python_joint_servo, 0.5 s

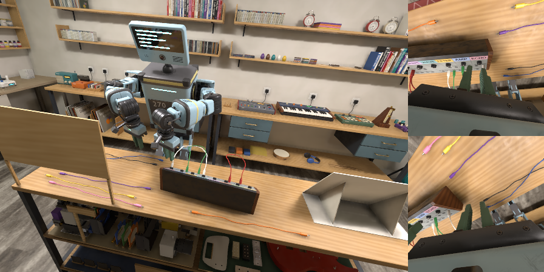R joints 114 -4 -95 48 108 -93 -107, 545 37 213, -16 6 -99, -36 -93 0, 19. L joints 115 23 -100 59 103 -99 -167, 586 213 209, -17 6 -98, -37 -93 1, 19. Torso joints 475. Base. Camera 1266 486 719, -87 -15 -47, -22 97 8
right.servo_j([1.992, -0.076, -1.666, 0.834, 1.892, -1.624, -1.863])
right.gripper.move(0.019)
left.servo_j([2.015, 0.402, -1.738, 1.024, 1.793, -1.719, -2.909])
left.gripper.move(0.019)
torso.move(0.475)
base.move(0.000, 0.000, 0.000)

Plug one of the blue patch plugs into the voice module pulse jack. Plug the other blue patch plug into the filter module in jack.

right.servo_j([1.992, -0.071, -1.666, 0.844, 1.892, -1.623, -1.859])
left.servo_j([2.016, 0.404, -1.737, 1.030, 1.793, -1.718, -2.903])
base.move(-0.002, -0.008, -0.038)
